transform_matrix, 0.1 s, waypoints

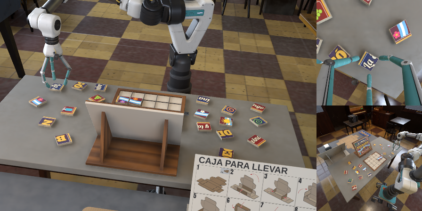R 145 -686 34, 0 0 -100, -37 -93 0, 72, tips 0 -43 199, 37 21 200, -36 21 200. Base. Camera 1759 -685 936, -80 26 -54, 27 96 6
matrix: 0.928 -0.373 0.001 0.145 -0.373 -0.928 -0.002 -0.686 0.002 0.002 -1.000 0.034; gripper: 0.072; thumb: 0.000 -0.043 0.199; index: 0.037 0.021 0.200; middle: -0.036 0.021 0.200
base: 0.000 0.000 0.000

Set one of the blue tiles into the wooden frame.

matrix: 0.927 -0.374 -0.005 0.146 -0.374 -0.927 0.005 -0.684 -0.007 -0.002 -1.000 0.014; gripper: 0.064; thumb: 0.000 -0.037 0.199; index: 0.032 0.018 0.199; middle: -0.031 0.018 0.199
